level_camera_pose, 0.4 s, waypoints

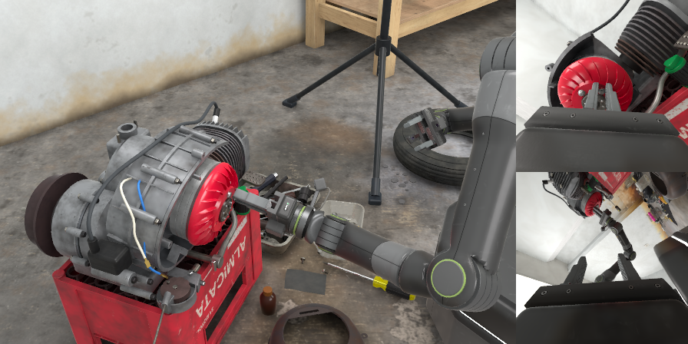R 391 802 1279, -63 -23 -74, 38 74 -56, 58. L -66 705 911, -90 -19 39, 5 85 53, 12. Camera 1117, -2 58 82, 100 4 0
R598701570437477426538574444058 L484676478410481539505585553012

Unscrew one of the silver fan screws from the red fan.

R598700570 L483676477410481539508581558027
